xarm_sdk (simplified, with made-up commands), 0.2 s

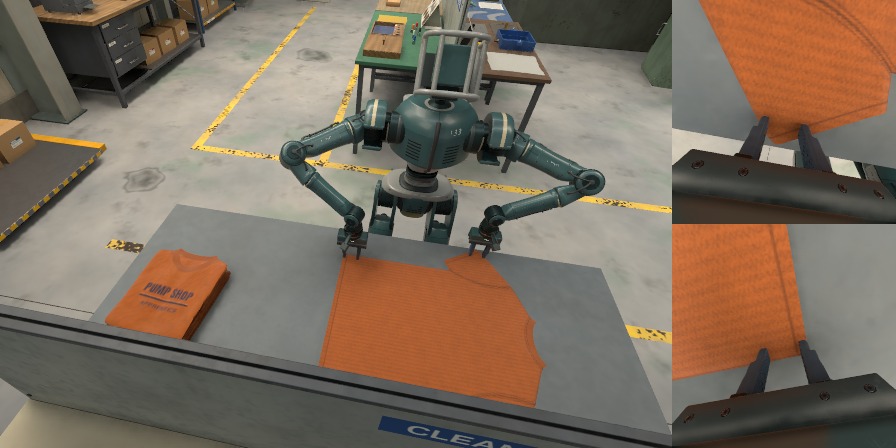R 320 -234 818, -1 0 -100, -1 -100 0, 42. L 214 258 820, -1 0 -100, -2 -100 0, 42. Base. Camera 1263 -160 1906, -71 -10 -70, -17 98 3
right.set_servo_cartesian([319.9, -233.7, 818.2, -179.8, 0.3, -0.5])
right.set_gripper_position(321)
left.set_servo_cartesian([213.8, 258.1, 820.5, -179.9, 0.8, -1.0])
left.set_gripper_position(322)
base.move(0.0, 0.0, 0.0)

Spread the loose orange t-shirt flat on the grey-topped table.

right.set_servo_cartesian([319.9, -233.7, 815.2, -179.8, 0.3, -0.5])
left.set_servo_cartesian([213.8, 258.1, 817.5, -179.9, 0.8, -1.1])
base.move(-0.2, 0.1, 0.0)
